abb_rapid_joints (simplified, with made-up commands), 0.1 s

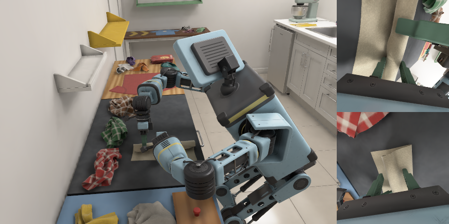R joints 137 21 -98 90 106 -70 68, 549 -9 842, 1 29 -96, -2 -96 -29, 53. L joints 127 41 -99 116 -72 33 -118, 467 -2 834, 1 -79 -62, -1 -62 79, 38. Torso joints 266. Base. Camera 476 1108 1600, -4 -88 -46, -100 7 -4
T_ROB_R: MoveAbsJ [136.6,20.7,-98.3,89.7,106.3,-70.2,67.7], v10, fine, tool0;
T_ROB_R: g_MoveTo 52.8;
T_ROB_L: MoveAbsJ [127.5,41.2,-99.3,116.3,-71.6,32.7,-117.5], v10, fine, tool0;
T_ROB_L: g_MoveTo 38.2;
Set_torso [265.5];
Set_base [0.0,0.0,0.0];

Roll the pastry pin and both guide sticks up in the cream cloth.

T_ROB_R: MoveAbsJ [136.1,20.5,-98.5,89.7,105.9,-69.8,67.8], v50, fine, tool0;
T_ROB_L: g_MoveTo 34.4;
Set_base [0.0,-0.1,0.0];
